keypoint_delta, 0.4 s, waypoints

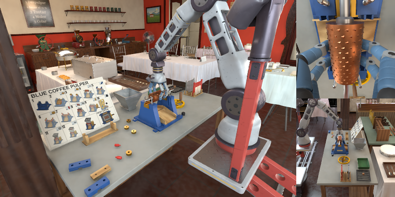R 49 392 990, 0 100 -1, -70 1 71, 48, tips 19 -32 146, 18 32 146, -18 31 146, -18 -32 146. Base. Camera 550, -1 38 92, 100 3 0

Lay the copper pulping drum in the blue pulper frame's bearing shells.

R500502503490500511510499489t500518496i500474493m500475492r500526493 B500500500
